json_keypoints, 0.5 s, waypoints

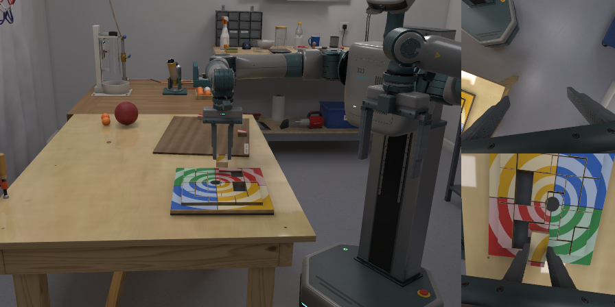R 612 -212 85, -1 0 -100, 83 -56 -1, 38. L 603 427 259, 0 0 -100, 0 100 0, 128. Base. Camera 1484 1032 620, -56 -76 -33, -81 58 2
{"right": {"points": [613.3, -212.2, 205.2, 588.4, -196.1, 85.4, 636.2, -228.8, 85.1]}, "left": {"points": [603.0, 426.4, 378.5, 602.7, 500.5, 258.6, 602.8, 352.5, 258.4]}, "base": [0.0, 0.0, 0.000]}

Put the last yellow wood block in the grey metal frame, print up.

{"right": {"points": [638.1, -86.6, 202.3, 618.9, -74.1, 82.3, 657.6, -98.8, 82.3]}, "left": {"points": [603.0, 427.1, 378.1, 602.7, 501.1, 258.2, 602.9, 353.1, 258.1]}}
